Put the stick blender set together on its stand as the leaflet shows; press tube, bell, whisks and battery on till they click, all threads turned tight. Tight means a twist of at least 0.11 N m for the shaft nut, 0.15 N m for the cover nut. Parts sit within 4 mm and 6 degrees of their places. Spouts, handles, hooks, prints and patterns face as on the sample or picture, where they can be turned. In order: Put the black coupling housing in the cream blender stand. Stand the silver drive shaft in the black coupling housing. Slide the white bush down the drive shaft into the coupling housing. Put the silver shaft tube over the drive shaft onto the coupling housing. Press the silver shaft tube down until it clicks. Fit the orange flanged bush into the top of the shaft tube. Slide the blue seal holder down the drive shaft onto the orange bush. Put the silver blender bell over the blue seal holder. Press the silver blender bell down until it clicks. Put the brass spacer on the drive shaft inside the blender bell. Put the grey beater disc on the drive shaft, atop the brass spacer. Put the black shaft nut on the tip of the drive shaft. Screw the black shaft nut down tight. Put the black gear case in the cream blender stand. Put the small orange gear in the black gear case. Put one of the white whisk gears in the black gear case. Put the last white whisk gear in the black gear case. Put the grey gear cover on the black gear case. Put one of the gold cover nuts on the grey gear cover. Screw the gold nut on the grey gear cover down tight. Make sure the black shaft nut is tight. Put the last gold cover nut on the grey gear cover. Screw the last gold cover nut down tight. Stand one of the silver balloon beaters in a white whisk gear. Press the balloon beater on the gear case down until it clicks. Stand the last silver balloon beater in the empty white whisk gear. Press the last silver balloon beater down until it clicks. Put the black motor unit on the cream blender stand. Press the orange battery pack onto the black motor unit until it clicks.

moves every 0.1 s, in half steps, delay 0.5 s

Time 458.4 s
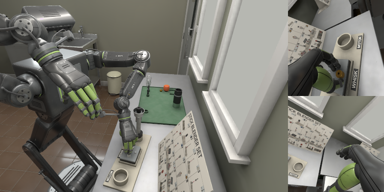C531 R455570352499600500592501460096t515488623i521606624m504606625r487607622l472604602e357524344 L480662400499600500462500592027t515474625i524432625m506432626r490459564l478461558e499576484

L500494503
L499478501
L499458501500496500500t500493500i500506500m500505500
L500438506500484500500i500510500
L501422510500472500500i500505500m500506500e490448507
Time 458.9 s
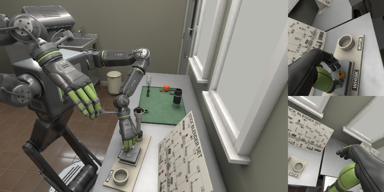C531 R455570352499600500592501460096t515488623i521606624m504606625r487607622l472604602e357524344 L479661400499600500462500592026t515474625i524432625m506433626r490459566l479461559e498575484

L506418517500466500500t500495500i499505500m500506500e487442510
L507420524500466500500t500496499m500502499e486446514
L513424532500466500500t501486495i499508498m500506497r500500498l500500499e486450526
L519428541500466500500t500493498i500503499m500504499r500500499l500501500e485452533
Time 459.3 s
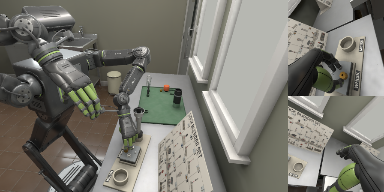C531 R455570352499600500592501460096t515488623i521606624m504606625r487607622l472604602e357524344 L480655400499600500459499591021t515471625i524435625m506435626r490460566l479461559e498569486

L523434548501466501500t501487496i499506498m500507498r500500497l500500498
L526438551500466500500t501485494i498507497m500508497r500500497l501500497
L527444555500466500500t499507502i500497501m500497501r500500501l500500501
L528448559500466500500i501497501l500500502
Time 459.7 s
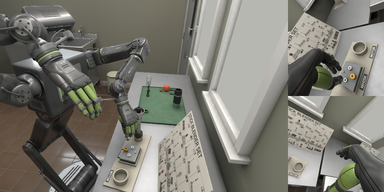C531 R455570352499600500592501460096t515488623i521606624m504606625r487607622l472604602e357524344 L481638404499600500438500578008t516464624i523442626m506441625r490460566l479461559e495557490

L530454561501466501500m500496502r500500502l500500502e480474548
L527464558501468501500r500500501l501500501e482478541
L520486545501476499500t500502501
L511508528501484499500
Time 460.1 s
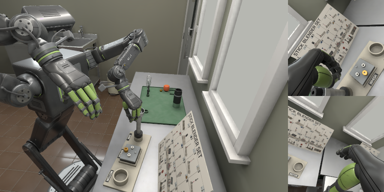C531 R455570352499600500592501460096t515488623i521606624m504606625r487607622l472604602e358524344 L487624414499600500420499559000t516454621i523446624m506447623r490460563l479461557e491549500

L504510513500492500500
hold
hold
hold
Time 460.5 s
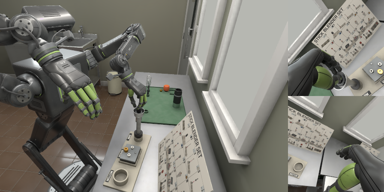C531 R455569352499600500592501460096t515488623i521606624m504606625r487607622l472604602e358524344 L493615426499600500407499538005t515463624i524443625m506443625r490460566l479461559e488545509

L499498501
hold
L500504503
L499512504
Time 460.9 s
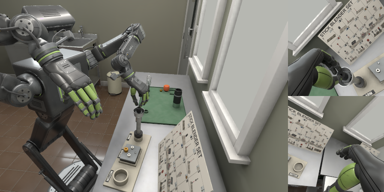C531 R455570352499600500592501460096t515488623i521606624m504606625r487607622l472604602e358524344 L495617428499600500406499533006t515464625i524443625m506443625r490460566l479461559e488546509

L497516503
L496516504501498501500
L496514504
L494520506
L496526507m501498502
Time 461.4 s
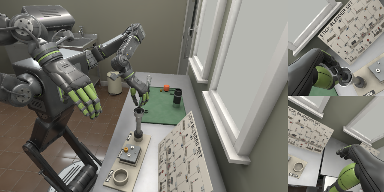C531 R455570352499600500592501460096t515488623i521606624m504606625r487607622l472604602e358524344 L495618428499600500406499533006t515464625i524443625m506443625r490460566l479461559e489547509

L496532507501500501500
L496534507501506501500t501500500m501497503
L497534508503514503500
L499534507503520506500m500495504
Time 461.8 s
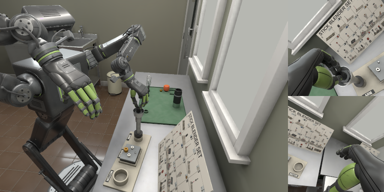C531 R455569352499600500592501460096t515488623i521606624m504606625r487607622l472604602e358524344 L494620429499600500405499532006t515464625i524443625m506444624r490460566l479461559e490548508

L499534507503524506500e503516520
L499534507503526503500m500494505
L499532507503526503500t500502501m501493505
L499532507501526504500i499501500m501492506
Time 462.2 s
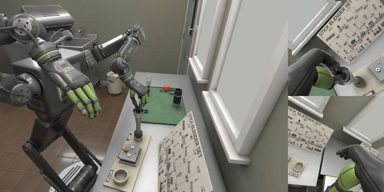C531 R454569352499600500592500460096t515488623i521606624m504606625r487607622l472604602e358524344 L494620429501600499407501536004t515463624i524442625m506445623r490460566l479461559e490549510

L500532508501528504500t498503501m501490506
L499532507503522503500m501489506
L499532507503510503500t497504501m501488506
Lt496504501i500503499m501487507
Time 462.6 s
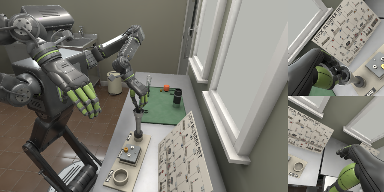C531 R454569352499600500592500460096t515488623i521606624m504606625r487607622l472604602e358524344 L494620429501600500414501552003t516462624i524442625m506446623r490460566l479461559e489550515

Lt496505501m501486507
Lt495505502m501485508
L500532506503508506500i500503499m502483508
L499532507503518506500t495506502m502482508
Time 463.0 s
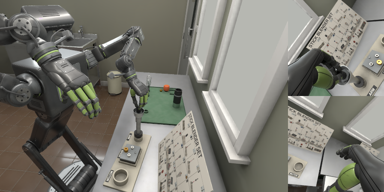C531 R454569352499600500592500460096t515488623i521606624m504606625r487607622l472604602e358524344 L494620429501600499424501565003t517462624i523441626m506447623r490460566l479461559e488552519

L500534508503526506500t494507502i499503499m502481508
L500534508503530503500t494508501i499503499
L500534508503530503500t494508501m502480508
L500534506504530504500t495509501m502479508e501516513
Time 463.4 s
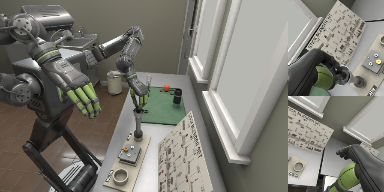C531 R454569352499600500592500460096t515488623i521606624m504606625r487607622l472604602e358524344 L494620429501600499425501566002t517462624i524442626m506447623r490460566l479461559e488552519

L500534506503528506500i500501500e500514511
L499534507503530506500i500499500m502478508
L500532508503522506500t497508502i501498501m502477509
L500532508503510506500m502476509
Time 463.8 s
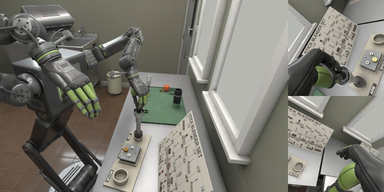C531 R454569352499600500592500460096t515488623i521606624m504606625r487607622l472604602e358524344 L494620429501600499439501579002t515462624i523443625m506446624r490460566l479461559e488554524

Lm502476509
Lt502497499
Lt503494499
Lt503494499
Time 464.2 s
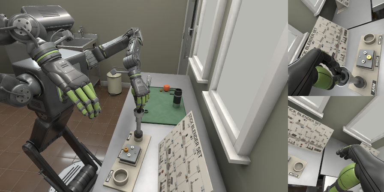C531 R454569352499600500592500460096t515488623i521606624m504606625r487607622l472604602e358524344 L494620429501600499457501590003t514463624i523444625m506446623r490460566l479461559e487555526

Lt502497499
L500524506
L501512504t501503500i500497500m502475508
L504498501t500507500i500493500m502471506
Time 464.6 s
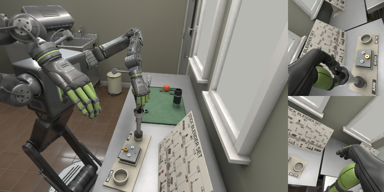C531 R454569352499600500592500460096t515488623i521606624m504606625r487607622l472604602e358524344 L494620429501600499459502591011t512468625i524442626m506443624r490460566l479461559e487555526

L504488501t500506500i499494499m501474504
L504470504
L504450510t500503500i500497500m499503498
L520472534500494500500t500506500i500494500m499513496e483498531
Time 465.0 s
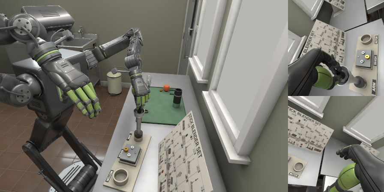C531 R454569352499600500592500460096t515488623i521606624m504606625r487607622l472604602e358524344 L494619429501600499459501591008t515464624i524442626m506440625r490460566l479461559e486555527

L538514561500490500500m499514496e482522550
L550546572500486500500m499509497e483542557
L554560571500484500500i500499500e485546550
L551562568500482500500
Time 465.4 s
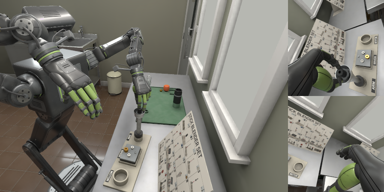C531 R455570352499600500592501460096t515488623i521606624m504606625r487607622l472604602e358524344 L495614429499600501459499591031t515470624i524435625m508413630r490460566l479461559e485553528

L547564566500480500500
L544562566501478499500
L544560569501474499500e479548538
L544558572500472500500
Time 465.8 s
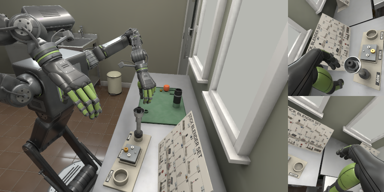C531 R455569352499600500592501460096t515488623i521606624m504606625r487607622l472604602e358524344 L504619441498600500451499587032t514476624i524430625m506429626r490460566l479461559e481561539

L543558576500470500500
L540556576500468497500
L538552578500464497500
L533544578501464499500
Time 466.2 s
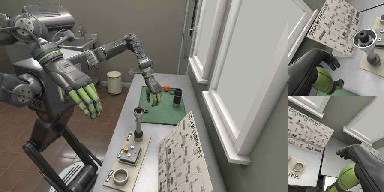C531 R455569352499600500592501460096t515488623i521606624m504606625r487607622l472604602e358524344 L515633456498600500438499579032t514476624i524430625m506429625r490460566l479461559e477571548

L530538578500464500500
L527534575500464500500
L524530572501464499500
L521524569501464499500
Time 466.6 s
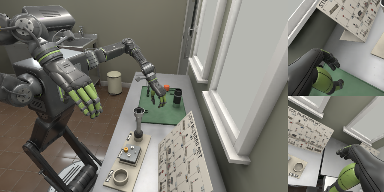C531 R455569352499600500592501460096t515488623i521606624m504606625r487607622l472604602e358524344 L524646472499600500421499562032t514476624i524430625m506429625r490460566l479461559e471578554

L519520569501464499500
L516516566500464500500
L513512564500464500500
L512510562501464499500
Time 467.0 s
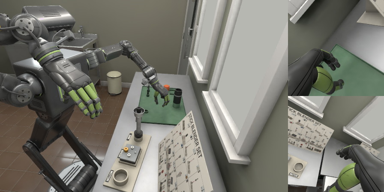C531 R455569352499600500592501460096t515488623i521606624m504606625r487607622l472604602e358524344 L531655489498600499408499538032t514476624i524430625m506429625r490460566l479461559e466582558

L510508561501464499500
L509506559500464500500
L507504558500464500500
L506502557501464499500
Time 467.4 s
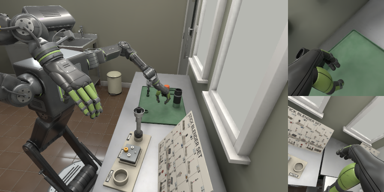C531 R455569352499600500592501460096t515488623i521606624m504606625r487607622l472604602e358524344 L536659504499600499401499511032t514476624i524430625m506429625r490460566l479461559e463584561

L504500555501464499500
L504500552500464500500
L504498552500464500500
L503498551501464501500
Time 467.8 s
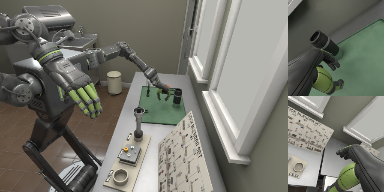C531 R455569352499600500592501460096t515488623i521606624m504606625r487607622l472604602e358524344 L539662518499600499401499484032t514476624i524430625m506429625r490460566l479461559e461585562

L502496549501464501500
L502496547501464499500
L502496547501464499500
L500494545500464500500
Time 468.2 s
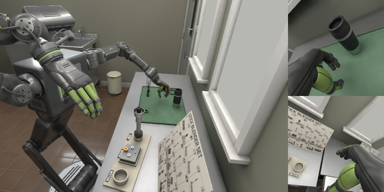C531 R455569352499600500592501460096t515488623i521606624m504606625r487607622l472604602e358524344 L540662530500600499410499457032t514476624i524430625m506429625r490460566l479461559e460585562

L500492545500464500500
L499494544500464500500
L497494542500464500500
L497494542501464499500e517494491
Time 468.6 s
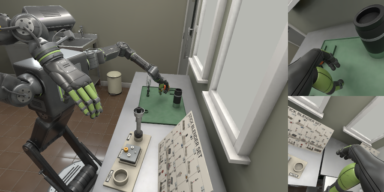C531 R455569352499600500592501460096t515488623i521606624m504606625r487607622l472604602e358524344 L541662541500600500425500434032t514476624i524430625m506429625r490460566l479461559e461585562

L500494542503464500500e516492490
L499494541500464500500e517496489
L497494540500464500500e516498490
L497494540500464500500e518498487
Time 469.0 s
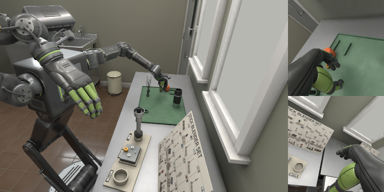C531 R455569352499600500592501460096t515488623i521606624m504606625r487607622l472604602e358524344 L542661551500600499446499416032t514476624i524430625m506429625r490460566l479461559e463585561

L499494538500464500500e521498484
L497496540501464501500e521500484
L497498537503464500500e524502482
L497502534501466499500e525504480
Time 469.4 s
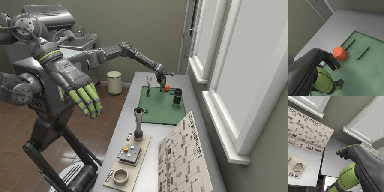C531 R455569352499600500592501460096t515488623i521606624m504606625r487607622l472604602e358524344 L542661561500600499471499404032t514476624i524430625m506429625r490460566l479461559e466584559

L497502528500470500500e524502479
L497500517500482500500
L499498504
hold
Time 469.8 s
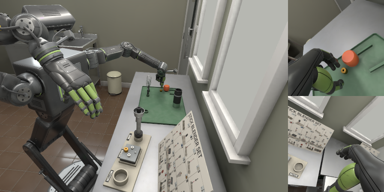C531 R455570352499600500592501460096t515488623i521606624m504606625r487607622l472604602e358524344 L542661570499600500498500400032t514476624i524430625m506429625r490460566l479461559e471584555

L497496500
L497498500
L499508499
L500522497
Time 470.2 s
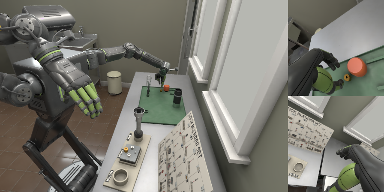C531 R455569352499600500592501460096t515488623i521606624m504606625r487607622l472604602e358524344 L542662575500600500516500401032t514476624i524430625m506429625r490460566l479461559e474584552

L499532496
L499536496
L499532496
L499526499
L497520500
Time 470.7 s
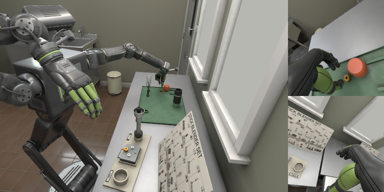C531 R455569352499600500592501460096t515488623i521606624m504606625r487607622l472604602e358524344 L542663575500600500516500401032t514476624i524430625m506429625r490460566l479461559e475585551

L496516499
L497508500
hold
L499498499
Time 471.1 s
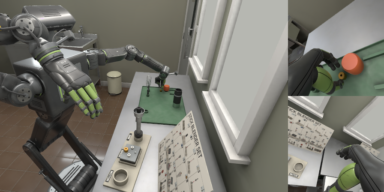C531 R455569352499600500592501460096t515488623i521606624m504606625r487607622l472604602e358524344 L542671574500600500516500401032t514476624i524430625m506429625r490460566l479461559e477588549

Lt501497500i500503500m500504500
Lt501489500i500511500m500512500
Lt500489500i500511500m500512500
Lt500498500i500501500m500501499
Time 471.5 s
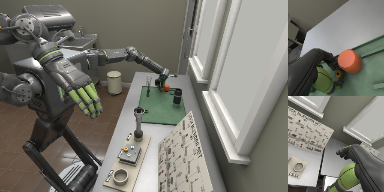C531 R455569352499600500592501460096t515488623i521606624m504606625r487607622l472604602e358524344 L542675575500600500516500401032t514476624i524430625m506429625r490460566l479461559e478589548

Lt500495498i499501499m500501498r500500499l500500499
Lt501490497i499503499m500503498r500500497l500500497
Li499504499l501500497
Lt501493498i500505499m500505499r500500497
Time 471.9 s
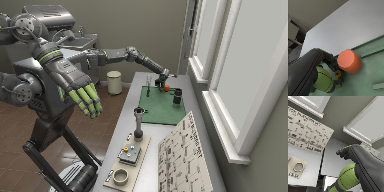C531 R455569352499600500592501460096t515488623i521606624m504606625r487607622l472604602e358524344 L542675574500600500516500401016t515469625i524438626m506438626r490460566l479461559e478590548

Lt500492498m500506498r500500497l501499497
Li499505498
Lr500500497l500500498
Li499504499r500499497l500500498
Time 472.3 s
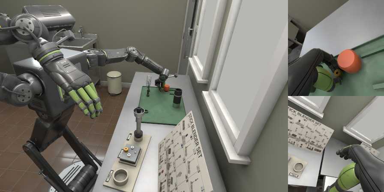C531 R455569352499600500592501460096t515488623i521606624m504606625r487607622l472604602e358524344 L542675574500600500516500401015t515467624i523437625m506438625r490460563l479461557e478590548

hold
L497494497
L496494496r500499498l500499499
hold
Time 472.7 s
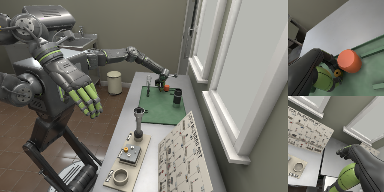C531 R455569352499600500592501460096t515488623i521606624m504606625r487607622l472604602e358524344 L542675574500600500516500401014t515468624i523438625m506439625r490460560l479460554e478590548

hold
L497478500r499499499l500499499
L497458494
L494452475500506500500
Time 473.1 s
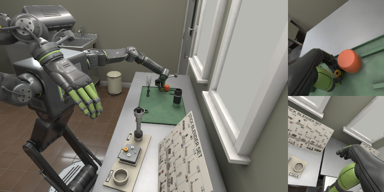C531 R455569352499600500592501460096t515488623i521606624m504606625r487607622l472604602e358524344 L542675574500600500516500401014t515468624i524438625m506439625r490459558l479460553e478589548

L491456449500514500500
L494460424500522500500
L497464407499526501500
L497464398499526501500
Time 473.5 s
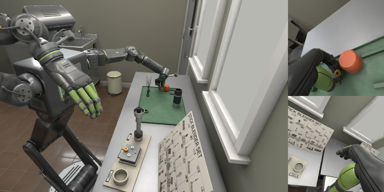C531 R455569352499600500592501460096t515488623i521606624m504606625r487607622l472604602e358524344 L542671574500600500516500401014t515468624i524438625m506439625r490458556l478459551e477588550

L497464398500526500500
L495466397500526500500
L495466397499524501500
L494466398499522501500
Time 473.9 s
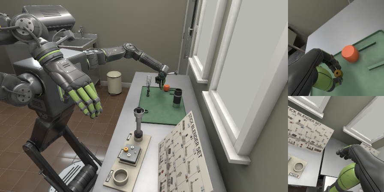C531 R455569352499600500592501460096t515488623i521606624m504606625r487607622l472604602e358524344 L541662558500600500501500400014t515468624i524438625m506439625r490458556l478459551e473584553

Re500502500 L493464397500522500500e525482474
L491464398500522500500
L490464400499522501500
L488464398499520501500e531478460
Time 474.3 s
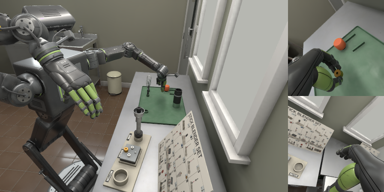C531 R455569352499600500592501460096t515488623i521606624m504606625r487607622l472604602e358524344 L540655536499600500482500402014t515468624i524438625m506439625r490458556l478459551e475583551

L487464400500520500500e532476456
L486464401500520500500e532476450
L483466401500518500500
L480464401499518501500
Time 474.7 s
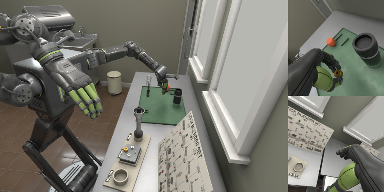C531 R455569352499600500592501460096t515488623i521606624m504606625r487607622l472604602e358524344 L539648514499600500465499406014t515468624i524438625m506439625r490458556l478459551e481579545

L477464401499518501500
L476466403500516500500e527478436
L473466403500516500500e525476429
L470466403500518500500e521476431
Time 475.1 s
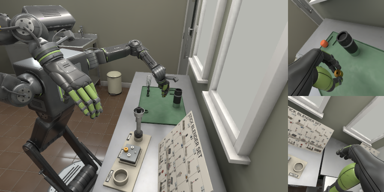C531 R455570352499600500592501460096t515488623i521606624m504606625r487607622l472604602e358524344 L536641492499600500452500412014t515468624i524438625m506439625r490458556l478459551e488574535

L469468401499518501500e514460424
L466470404499516501500e508454421
L463468407500516500500e504460419
L460470407500516500500e498460417
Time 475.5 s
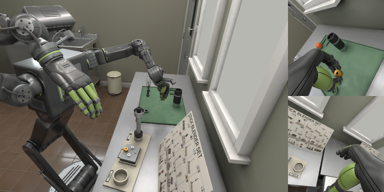C531 R455569352499600500592501460096t515488623i521606624m504606625r487607622l472604602e357524344 L531634471498600501441500419014t515468624i524438625m506439625r490458556l478459551e493570521

L457476407500516500500e494464415
L454480407500516500500e493478417
L453484408499514501500e491490421
L447492408499516501500e484486417
